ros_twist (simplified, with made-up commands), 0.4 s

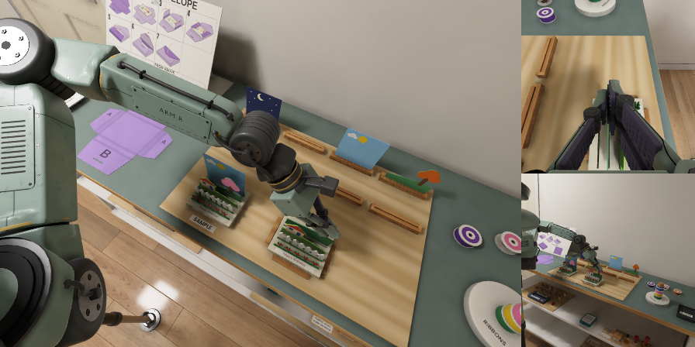R 619 -237 114, 15 -70 -69, -98 -20 0, 2. Base. Camera 382 -220 583, 44 31 -84, 64 -76 6

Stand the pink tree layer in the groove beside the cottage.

twist: {linear: {x: -0.003, y: -0.003, z: -0.024}, angular: {x: 0.00, y: 0.00, z: 0.00}}
gripper: {position: 0.000}
cmd_vel: {linear: {x: 0.000, y: 0.000}, angular: {z: 0.000}}
